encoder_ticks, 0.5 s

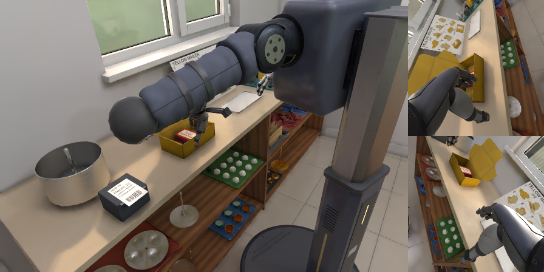R joints 21 63 -39 114 80 -48 -29, 440 -221 923, 4 8 -100, 50 86 9, 96, tips 15 -12 123, 21 106 124, 4 106 125, -12 106 122, -28 102 103. L joints -7 78 -33 139 26 -43 22, 345 252 913, 15 15 -98, -71 70 0, 79, tips 15 0 125, 21 -93 126, 4 -94 126, -12 -95 122, -28 -95 107. Torso joints 776. Base. Camera -399 669 1433, 74 -43 -52, -54 -84 -8
2290,2769,1600,3347,2958,1497,1722,96,15,-12,123,21,106,124,4,106,125,-12,106,122,-28,102,103,1974,2938,1678,3630,2347,1560,2298,79,15,0,125,21,-93,126,4,-94,126,-12,-95,122,-28,-95,107,776,0,0,2048

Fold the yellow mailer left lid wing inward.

2289,2772,1601,3350,2959,1498,1722,96,15,-12,123,21,106,125,4,106,125,-12,107,122,-28,105,102,1976,2937,1678,3628,2350,1559,2295,79,15,0,125,21,-94,126,4,-94,126,-13,-94,122,-28,-95,107,776,-14,0,2095
